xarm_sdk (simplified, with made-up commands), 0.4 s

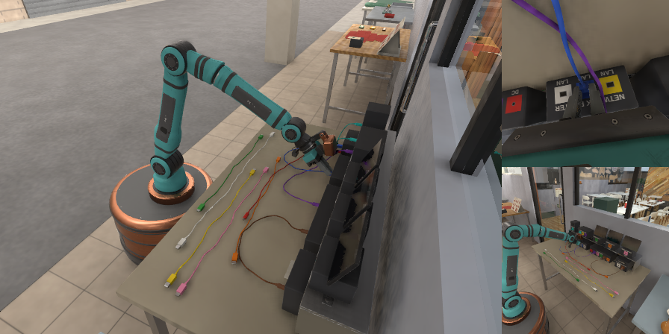R 884 -164 46, 72 -15 -68, 21 98 0, 15. Camera 773 -1183 783, -17 79 -60, 98 22 1
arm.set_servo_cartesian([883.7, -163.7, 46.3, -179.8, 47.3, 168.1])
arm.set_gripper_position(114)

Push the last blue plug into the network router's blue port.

arm.set_servo_cartesian([879.2, -163.5, 50.2, -179.8, 47.3, 168.2])
arm.set_gripper_position(207)
